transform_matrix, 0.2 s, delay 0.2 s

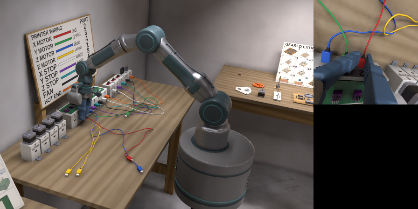R 670 31 883, -1 21 -98, 1 98 21, 15. Base. Camera -115 1342 1701, 26 -86 -43, -94 -33 7
matrix: -1.000 0.006 -0.014 0.670 0.003 0.979 0.206 0.031 0.015 0.206 -0.978 0.883; gripper: 0.015
base: 0.000 0.000 0.000

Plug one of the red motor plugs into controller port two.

matrix: -1.000 0.003 0.004 0.671 0.003 0.979 0.206 0.032 -0.004 0.206 -0.979 0.883; gripper: 0.030
base: 0.001 0.000 0.001
